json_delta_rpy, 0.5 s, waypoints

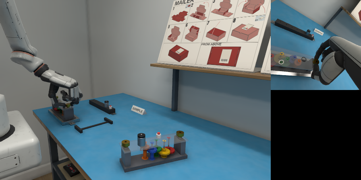R 393 276 74, 6 -2 -100, 94 -35 7, 6, tips 20 46 154, 28 85 156, 9 62 99, -14 58 89, -31 58 80. Base. Camera 93 -605 361, 61 76 -23, 78 -62 -1

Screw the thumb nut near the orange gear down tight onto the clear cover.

{"arm": {"position": {"x": 0.0, "y": 0.3, "z": -0.1}, "grip": 0.11, "thumb": {"thumb_x": 2.6, "thumb_y": -6.2, "thumb_z": 0.2}, "index": {"index_x": -1.4, "index_y": 5.6, "index_z": 0.3}, "middle": {"middle_x": 0.0, "middle_y": 0.0, "middle_z": -0.3}, "ring": {"ring_x": -0.1, "ring_y": 0.0, "ring_z": -0.5}, "little": {"little_x": 0.5, "little_y": 0.1, "little_z": -0.4}}, "base": {"forward": 0.0, "left": -0.1, "turn_left": 0.0}}
